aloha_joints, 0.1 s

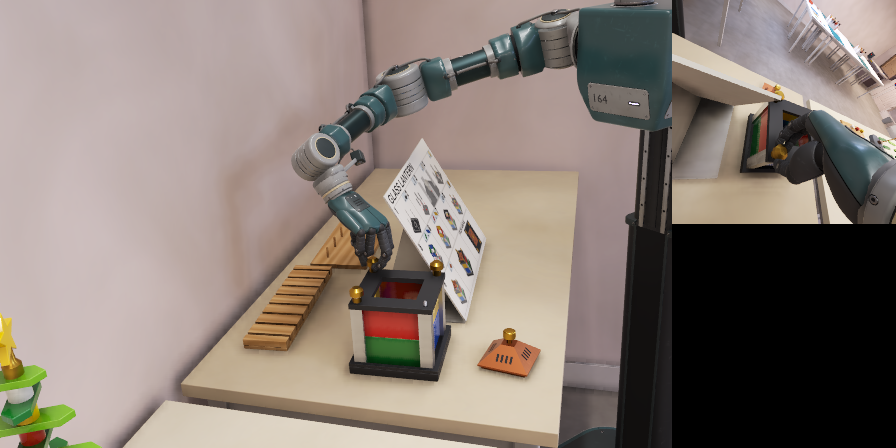R joints 73 37 -84 63 117 -77 -90, 580 -140 161, 0 0 -100, -32 95 0, 16, tips 13 31 124, 24 63 125, 6 61 125, -9 40 58, -21 40 52. Torso joints 817. Base. Camera 1222 891 714, -45 -81 -36, -85 51 -9
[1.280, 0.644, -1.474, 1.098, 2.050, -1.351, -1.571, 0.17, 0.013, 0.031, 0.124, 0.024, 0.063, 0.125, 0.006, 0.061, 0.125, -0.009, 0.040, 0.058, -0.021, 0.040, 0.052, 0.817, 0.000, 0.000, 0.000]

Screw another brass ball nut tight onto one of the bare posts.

[1.253, 0.804, -1.486, 1.356, 1.960, -1.005, -1.093, 0.01, 0.019, 0.053, 0.117, 0.022, 0.051, 0.122, 0.006, 0.051, 0.120, -0.010, 0.041, 0.057, -0.021, 0.041, 0.052, 0.817, 0.000, 0.000, 0.000]
